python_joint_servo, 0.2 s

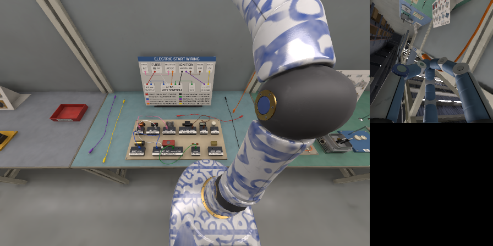R joints 3 6 7 77 -67 83 -6, 502 -204 634, 23 -90 -37, 97 22 8, 0, tips 0 -9 147, 8 0 144, -7 1 144. Torso joints 576. Base. Head 0 55. Camera 12 151 769, 57 0 -82, 0 -100 0
arm.servo_j([0.057, 0.097, 0.124, 1.336, -1.174, 1.450, -0.113])
arm.gripper.move(0.000)
arm.move_thumb(0.000, -0.009, 0.147)
arm.move_index(0.008, 0.000, 0.144)
arm.move_middle(-0.007, 0.001, 0.144)
torso.move(0.576)
base.move(0.000, 0.000, 0.000)
head.move(0.000, 0.960)

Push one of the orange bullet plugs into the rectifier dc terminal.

arm.servo_j([0.055, 0.097, 0.126, 1.336, -1.175, 1.453, -0.111])
arm.move_thumb(0.000, 0.000, 0.142)
arm.move_index(-0.006, -0.006, 0.134)
arm.move_middle(0.005, -0.004, 0.136)
base.move(0.000, 0.003, 0.000)
